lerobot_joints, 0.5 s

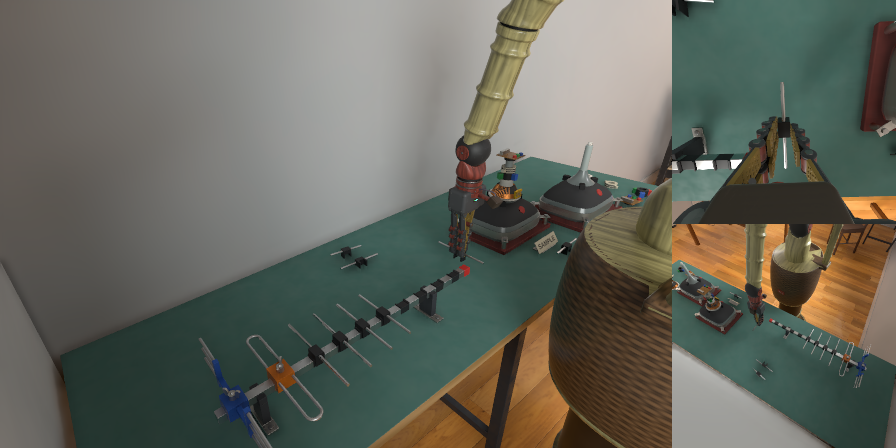R joints -1 19 47 98 0 15 -3, 489 12 848, 2 0 -100, 8 -100 0, 19. Torso joints 321. Base. Camera -126 794 1432, 75 -47 -47, -55 -83 -5
{"j1.pos": -1.5, "j2.pos": 19.4, "j3.pos": 47.1, "j4.pos": 97.6, "j5.pos": -0.5, "j6.pos": 14.6, "j7.pos": -2.7, "grip.pos": 14, "t1.pos": 320.8, "forward.pos": 0.0, "left.pos": 0.0, "turn_left.pos": 0.0}

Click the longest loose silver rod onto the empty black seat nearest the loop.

{"j1.pos": -13.7, "j2.pos": 12.2, "j3.pos": 44.6, "j4.pos": 102.7, "j5.pos": 0.3, "j6.pos": 20.2, "j7.pos": 9.3, "grip.pos": 8, "t1.pos": 320.7, "forward.pos": 0.0, "left.pos": 0.0, "turn_left.pos": 0.0}
